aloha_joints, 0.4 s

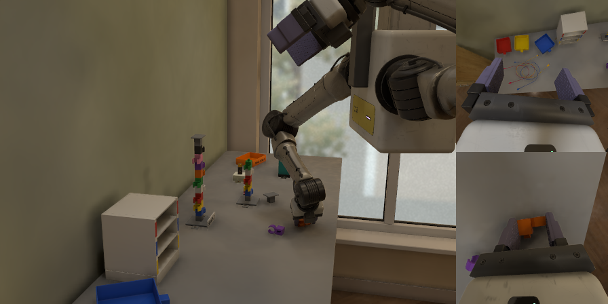R joints 47 40 -121 123 37 -108 9, 182 -278 26, -2 -65 -76, -99 -9 9, 47. L joints 69 107 -27 138 -77 67 11, 325 388 607, 76 -16 -63, -40 -88 -26, 94. Torso joints 438. Base. Camera 419 1217 643, 1 -97 -25, -100 -1 0
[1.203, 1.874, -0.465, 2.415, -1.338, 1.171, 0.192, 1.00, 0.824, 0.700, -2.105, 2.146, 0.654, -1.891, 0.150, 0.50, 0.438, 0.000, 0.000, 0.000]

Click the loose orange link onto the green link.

[1.202, 1.873, -0.464, 2.416, -1.339, 1.171, 0.194, 1.00, 0.856, 0.733, -2.109, 2.221, 0.647, -1.903, 0.132, 0.41, 0.438, 0.000, 0.000, 0.000]
